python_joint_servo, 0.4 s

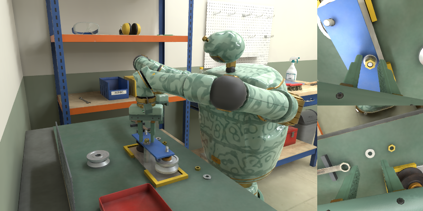R joints 130 47 -99 134 -100 102 -126, 359 -164 115, -1 1 -100, 2 100 1, 40. L joints 120 13 -95 89 142 -109 -14, 497 12 118, 0 0 -100, 83 -56 0, 29. Torso joints 235. Base. Camera 822 716 446, -45 -85 -26, -88 47 0
right.servo_j([2.275, 0.817, -1.736, 2.341, -1.742, 1.779, -2.191])
right.gripper.move(0.040)
left.servo_j([2.088, 0.224, -1.657, 1.548, 2.471, -1.900, -0.242])
left.gripper.move(0.029)
torso.move(0.235)
base.move(0.000, 0.000, 0.000)

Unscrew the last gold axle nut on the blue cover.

left.servo_j([1.917, 0.218, -1.437, 1.544, 2.445, -2.160, -1.059])
